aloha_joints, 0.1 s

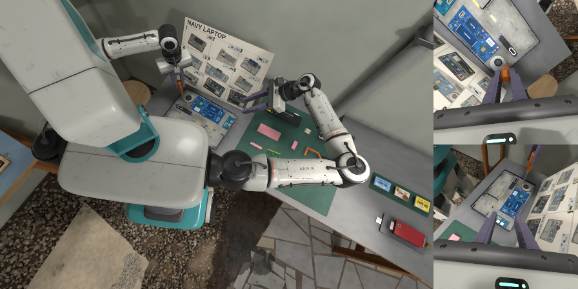R joints 84 86 -89 107 -48 72 -78, 377 -281 175, 0 71 -71, 100 0 0, 44. L joints 88 14 -84 88 87 -95 -75, 462 18 145, 0 0 -100, -53 85 0, 20. Torso joints 385. Base. Camera -73 -191 940, 33 1 -95, 12 -99 3
[1.529, 0.248, -1.465, 1.528, 1.526, -1.662, -1.310, 0.16, 1.461, 1.504, -1.548, 1.860, -0.833, 1.264, -1.369, 0.34, 0.385, 0.000, 0.000, 0.000]

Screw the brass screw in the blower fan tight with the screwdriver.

[1.520, 0.247, -1.456, 1.527, 1.516, -1.670, -0.796, 0.07, 1.460, 1.505, -1.549, 1.860, -0.833, 1.263, -1.370, 0.34, 0.385, 0.000, 0.000, 0.000]
